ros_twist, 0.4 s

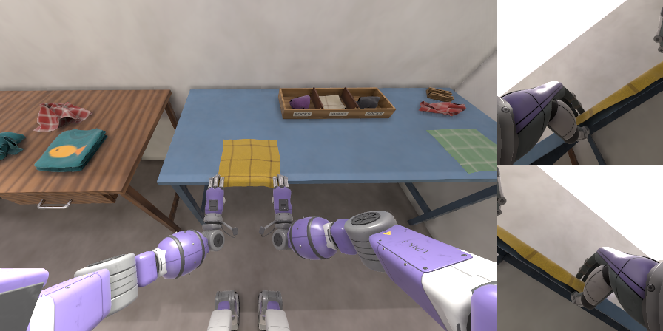R 473 -114 -10, 90 -1 -43, 43 0 90, 27, tips 15 27 123, 21 69 125, 4 70 125, -13 68 121. L 470 113 -9, 90 0 -44, -44 0 -90, 27, tips 15 -27 124, 21 -68 125, 4 -70 125, -13 -67 122. Base. Head 0 54. Camera 122 0 600, 59 0 -81, 0 -100 0

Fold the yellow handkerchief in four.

right_twist: {linear: {x: -0.009, y: -0.001, z: 0.018}, angular: {x: 0.00, y: 0.12, z: -0.01}}
right_gripper: {position: 0.000}
right_thumb: {thumb_x: 0.003, thumb_y: 0.036, thumb_z: -0.009}
right_index: {index_x: -0.002, index_y: -0.023, index_z: -0.006}
right_middle: {middle_x: 0.000, middle_y: -0.019, middle_z: -0.004}
right_ring: {ring_x: 0.000, ring_y: -0.005, ring_z: -0.003}
left_twist: {linear: {x: -0.010, y: 0.000, z: 0.016}, angular: {x: 0.00, y: 0.12, z: 0.00}}
left_gripper: {position: 0.020}
left_thumb: {thumb_x: -0.001, thumb_y: 0.006, thumb_z: 0.005}
left_index: {index_x: 0.000, index_y: 0.004, index_z: 0.003}
left_middle: {middle_x: 0.001, middle_y: 0.010, middle_z: 0.002}
left_ring: {ring_x: 0.000, ring_y: 0.004, ring_z: 0.000}
cmd_vel: {linear: {x: 0.000, y: 0.000}, angular: {z: 0.000}}
head: {pan: 0.00, tilt: 0.00}
